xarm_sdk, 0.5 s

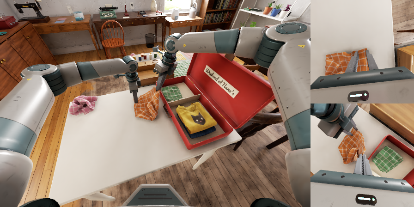R 665 -20 132, 0 24 -97, 71 -68 -17, 2. L 685 131 14, 0 0 -100, 98 19 0, 30. Base. Head 0 48. Camera 136 0 587, 67 0 -75, 0 -100 0
right.set_servo_cartesian([665.0, -20.1, 132.4, -169.9, -9.9, 44.3])
right.set_gripper_position(12)
left.set_servo_cartesian([685.4, 131.4, 14.0, 180.0, 0.1, 101.1])
left.set_gripper_position(197)
base.move(0.0, 0.0, 0.0)
head.move(0.0, 48.0)

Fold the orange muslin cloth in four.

right.set_servo_cartesian([665.0, -20.2, 132.4, -169.9, -9.9, 44.2])
right.set_gripper_position(0)
left.set_servo_cartesian([685.6, 131.3, 12.4, 179.9, 0.1, 101.1])
left.set_gripper_position(184)
